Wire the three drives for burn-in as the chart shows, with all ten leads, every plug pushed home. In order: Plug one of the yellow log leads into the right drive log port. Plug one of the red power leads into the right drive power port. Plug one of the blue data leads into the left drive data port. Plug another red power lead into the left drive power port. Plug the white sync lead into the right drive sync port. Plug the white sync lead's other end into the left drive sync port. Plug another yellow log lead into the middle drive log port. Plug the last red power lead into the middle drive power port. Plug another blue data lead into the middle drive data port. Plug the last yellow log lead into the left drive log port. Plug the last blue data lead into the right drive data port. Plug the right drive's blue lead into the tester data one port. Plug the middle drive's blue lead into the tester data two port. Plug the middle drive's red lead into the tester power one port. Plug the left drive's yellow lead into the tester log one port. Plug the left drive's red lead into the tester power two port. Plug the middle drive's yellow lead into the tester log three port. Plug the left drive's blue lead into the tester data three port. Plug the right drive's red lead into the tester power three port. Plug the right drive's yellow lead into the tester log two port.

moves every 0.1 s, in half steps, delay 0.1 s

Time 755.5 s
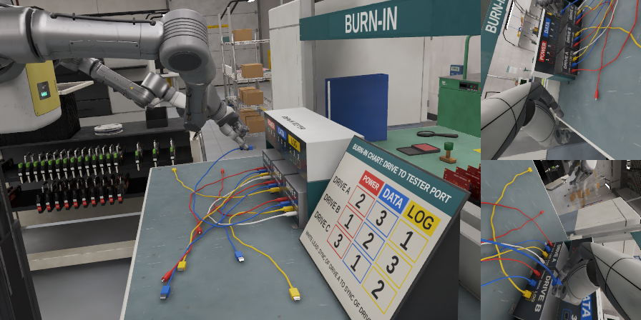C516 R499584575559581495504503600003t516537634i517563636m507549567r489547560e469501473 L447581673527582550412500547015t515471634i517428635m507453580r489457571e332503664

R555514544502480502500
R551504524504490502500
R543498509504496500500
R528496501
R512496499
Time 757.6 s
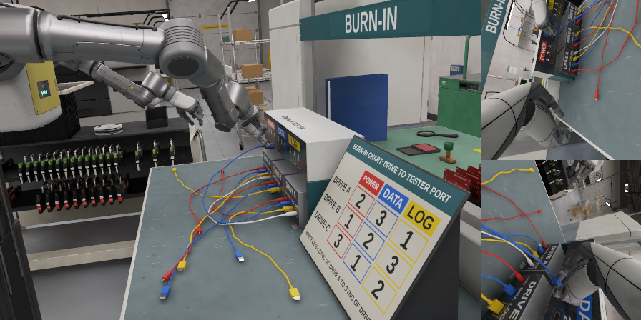C516 R515587587559581506488501599004t516536634i517563636m507549567r489547560e466505484 L447581673527582550412500547015t515471634i517428635m507453580r489457571e332503664

R508498497t503514496
R506498499
R508496499
R506496499
R508496497t504515495i503483494
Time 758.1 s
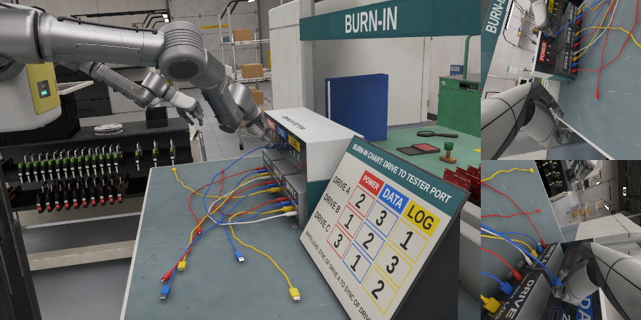C516 R517587587558581508486500599003t516536634i517563636m507549567r489547560e465506484 L447581673527582550412500547015t515471634i517428635m507453580r489457571e332503664

Rt504518494i504480492
Rt504521493i504478491
Rt504523491i504475489
R504500498t505526490i504473488
Rt505529488i505470486
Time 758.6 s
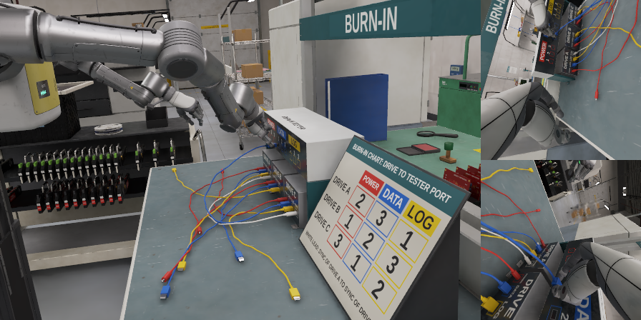C516 R518587587558581508486500599003t516537634i518563636m507549567r489547560e465506485 L447581673527582551412500547015t515471634i517428635m507453580r489457571e332503664

Rt505529488
R504500496t505529488
Rt505528488
Rt506533486i507466483
R508500497t506537482i507462479
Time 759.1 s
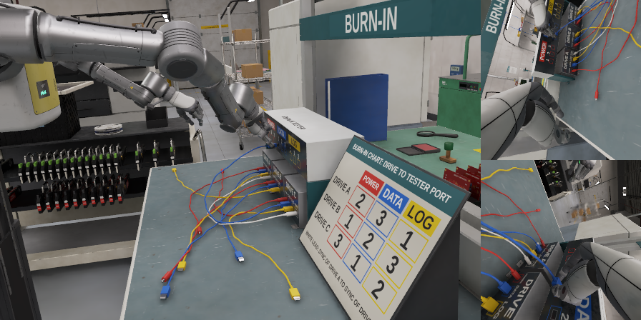C516 R518587587558581508486500599002t516537634i517563636m507549567r489547560e465506485 L447581673527582550412500547015t515471634i517428635m507453580r489457571e332503664

R514500496502498500500t506538481i508461478
R514500496502496500500t506538481
R518500496502496498500t506538482
R520500498502496498500t506537482
R522500497t506537482
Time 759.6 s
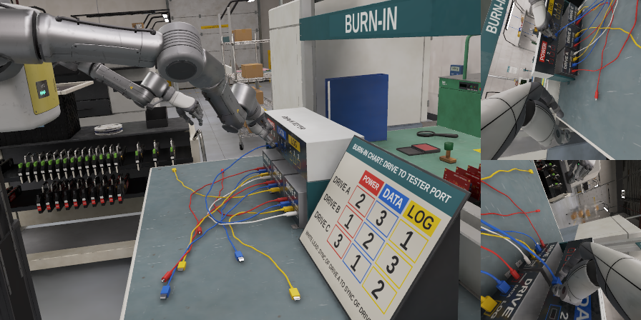C516 R519587587558581511484498599002t516538634i517563636m507549567r489547560e465507485 L447581673527582551412500547015t515471634i517428635m507453580r489457571e333503664

R520502500498502500500t505538482
R512500499496506498500t505538481
R506500497498506498500t505538481
R500500496t505538481
R496498496t505538481
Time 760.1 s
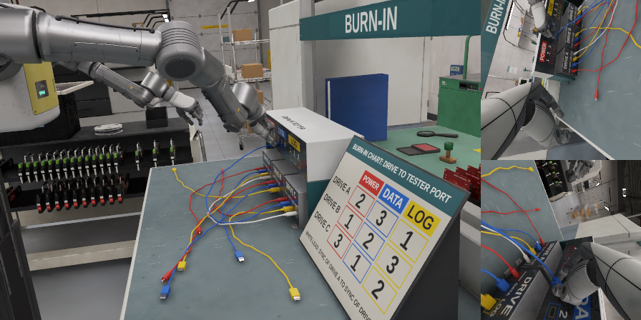C516 R520587587558581509485500599002t516537634i517562636m507549567r489547560e464506487 L447581673527582551412500547015t515471634i517428635m507453580r489457571e333503664

R493498495t505538481
Rt505538481
Rt504535484i507463481
Rt503527489i506470486
Rt502520493i504478491m500500499r500500499
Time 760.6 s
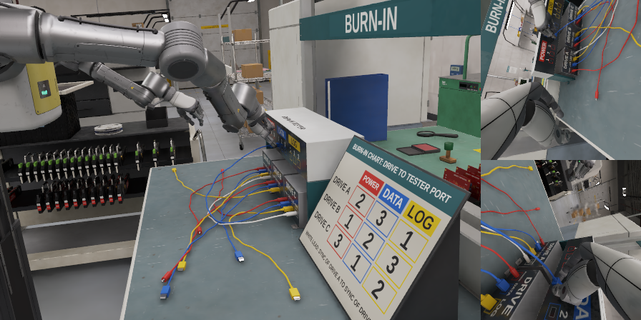C516 R520587587559581509486500599002t516537634i517563636m507549567r489547560e465506485 L448581673527582550412500547015t515471634i517428635m507453580r489457571e332503664

Rt501517495i503481493
Rt501506498i501493498m499500500r499500500
R494496497t500500499i499500500m500500501r500500501
R487484495t500500499i500501500
R477468493
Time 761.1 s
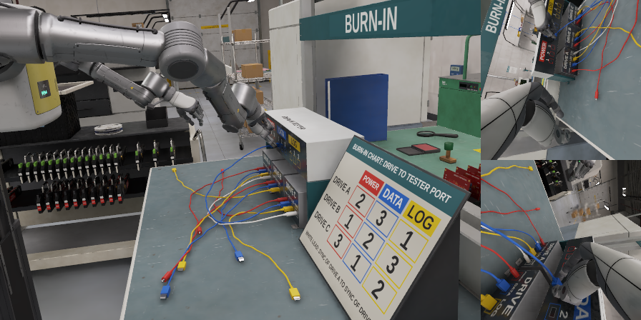C516 R520587587559581509486500599005t516536634i517564637m507549567r489547560e465506485 L448581673527582550412500547015t515471634i517428635m507453580r489457571e332503664

R461454491t500501500i499500499
R450448490t500498500i499503499m500500502r500499502
R452454489t499494500i499506499m500498504r500497506
R463462492t499495501m500498508r500497507
R477478495t499497500m500499505r500498507
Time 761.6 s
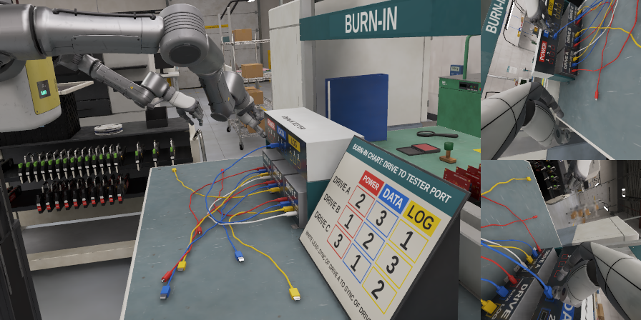C516 R509576586559580509486499599009t516533634i517568635m507548570r489545564e468495478 L447581673527582550412500547015t515471634i517428635m507453580r489457571e332503664

Rr500499505
Rt500501500m499500502r500500504
Rr500500502
R496496496500502500500t500498500i500502500m500500502r500500501
R486494487498508498500m500500502
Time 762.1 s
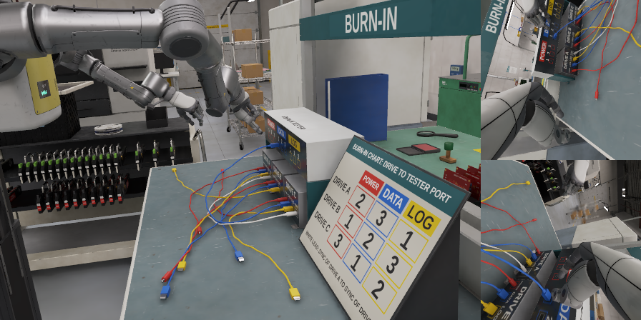C516 R508574585559581509486500599011t515531634i517570635m507547575r489544571e468494478 L448581673527582550412500547015t515471634i517428635m507453580r489457571e332503664

R475492477494514499500m500500502e501476506
R462490464492522497500m500500502e499468506 Le506502501
R453490457490530497500m500500502e497462508
R446486452490534497500m500500502
R444488448488536497500m500501502
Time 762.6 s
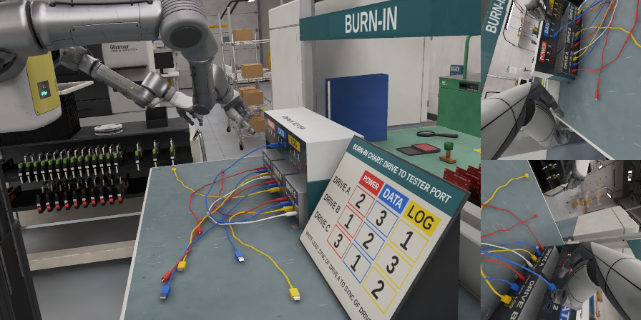C516 R501573579560580495501505600014t515529634i517573635m507546578r489544571e468488477 L447581673527582551412500547015t515471634i517428635m507453580r489457571e332503664

R445488444487538495500
R446492438487538495500
R447498426490538497500e495482513
R450506413492538497500e498490504
R457514404496536496500e503502490
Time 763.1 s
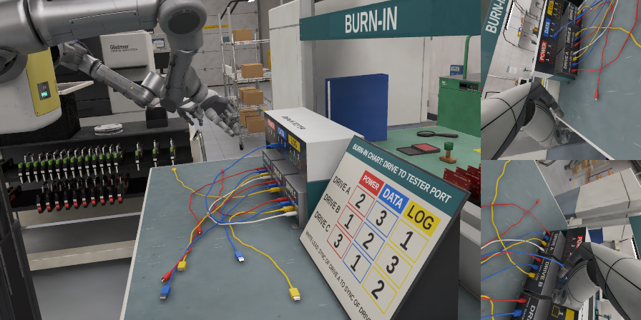C516 R487571562557577469533513593015t515529634i517573635m507547580r489544571e467482479 L447581673527582550412500547015t515471634i517428635m507453580r489457571e332503664

R462522400498534496500e507514477
R466522397500532496500e509518471
R468524397500532496500e508524469
R466526397500530496500e508532465
R466526395500530496500e506532465
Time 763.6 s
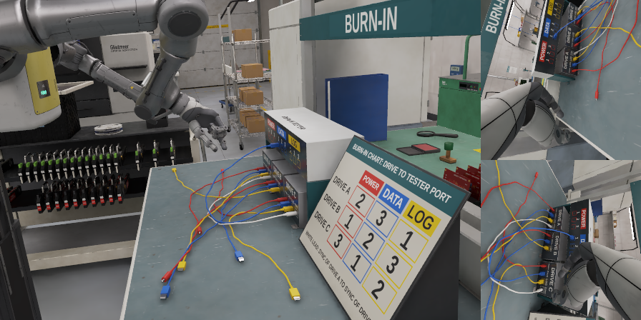C516 R477576536547575454559511580015t515529634i517573635m507547580r489544571e469485471 L448581673527582550412500547015t515471634i517428635m507453580r489457571e332503664

R468524397502532496500e507532461
R470526397502532496500e506534461
R474526398500530496500
R482526397500530496500
R498526400502532496500e499530444
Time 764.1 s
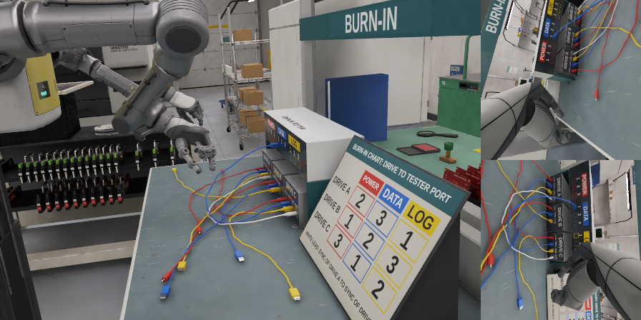C516 R469582510536575444579508561015t515529634i517573635m507547580r489544571e471493459 L447581673527582550412500547015t515471634i517428635m507453580r489457571e332503664

R513526402502532496500e499518436
R517524403502530496500e496514432
R513526404502528496500e492518434
R505526403502530496500
R497528402502530496500
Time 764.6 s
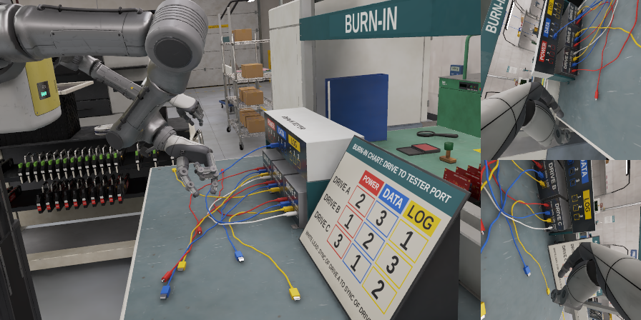C516 R471589484523575438592503538015t515529634i517573635m507547580r489544571e470499442 L447581673527582550412500547015t515471634i517428635m507453580r489457571e332503664

R479540404504530498500e483534438
R463550412504530498500
R456550433504524498500
R454544453504518500500
R453540463504514500500
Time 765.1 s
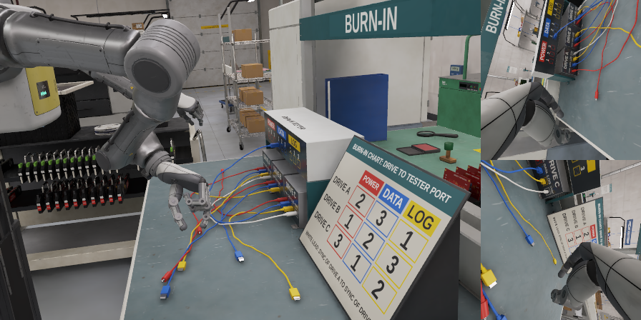C516 R463601461507577437599500511015t515529634i517573635m507547580r489544571e464511424 L447581673527582550412500547015t515471634i517428635m507453580r489457571e332503664

R451542463504514500500e486540482
R445548462506516499500
R441554461506516499500
R456548467504514500500
R479536478504510500500
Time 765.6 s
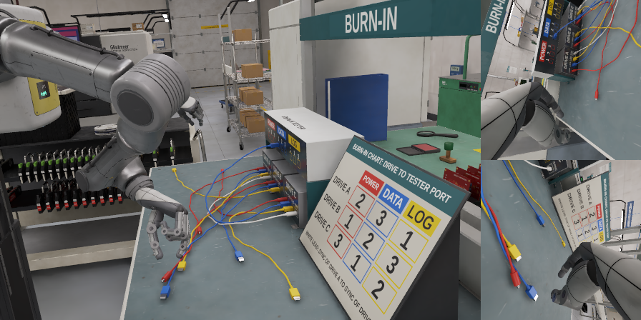C516 R449614451499580440600500497015t515529634i517573635m507547580r489544571e459524418 L447581673527582550412500547015t515471634i517428635m507453580r489457571e333503664

R495518489
hold
hold
hold
hold
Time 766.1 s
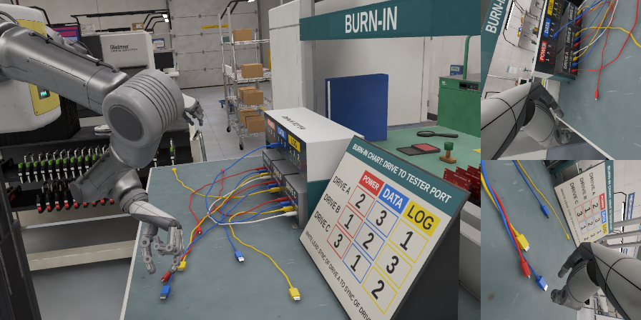C516 R448618450497581441600500494015t515529634i517573635m507547580r489544571e457526417 L447581673527582550412500547015t515471634i517428635m507453580r489457571e333503664

hold
R498500498
R498500500
hold
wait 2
R500512496500504500500e503502506
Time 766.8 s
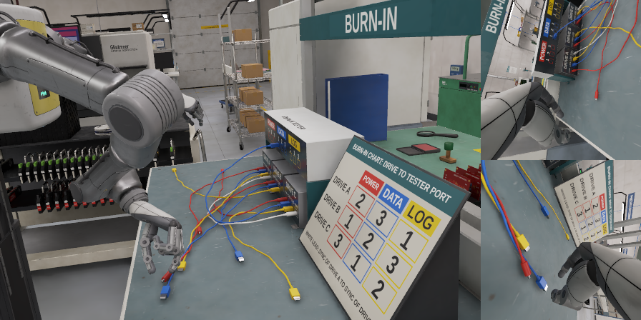C516 R448618450497581441600500494015t515529634i517573635m507547580r489544571e458526417 L447581673527582550412500547015t515471634i517428635m507453580r489457571e333503664

R502524496502506502500
R502530498502506502500
R502530498502504500500
R502532496500504500500
R500530496
